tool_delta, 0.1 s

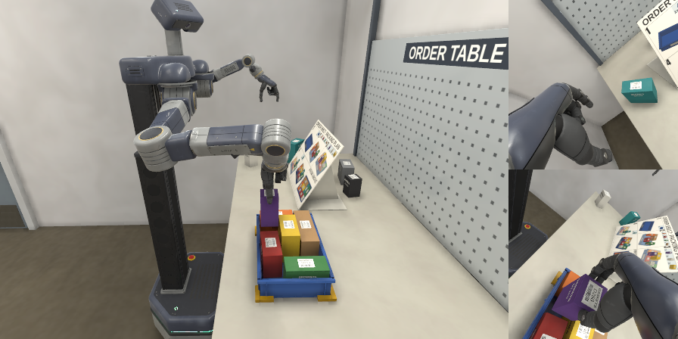R 36 387 710, 2 100 1, 0 -1 100, 47, tips 15 14 124, 24 76 125, 6 76 125, -10 43 56, -22 42 51. L 81 249 1567, 0 100 0, -100 0 5, 51, tips 15 -1 124, 15 -92 126, 6 -44 74, -10 -40 66, -21 -40 59. Base. Camera 1421, -1 40 92, 100 2 0

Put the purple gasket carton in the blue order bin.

R501500523500500500486t501522496i499489498m500489497r500500500l500500501 L500500500500500500499t500500500i500500500m500500500r500500499l500500500 B500500500
